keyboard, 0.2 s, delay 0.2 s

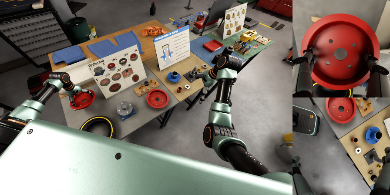R 314 556 408, -20 97 17, -5 -18 98, 126, tips 0 -102 126, 12 102 129, -12 102 129. L -466 688 399, 4 100 1, 78 -4 62, 121, tips 0 68 147, 12 -71 148, -12 -70 147. Base. Camera 797, 0 86 51, 100 0 0

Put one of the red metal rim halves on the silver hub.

L> d51 r10 s5 k3 e2 l7 z5 index 0 -1 -1
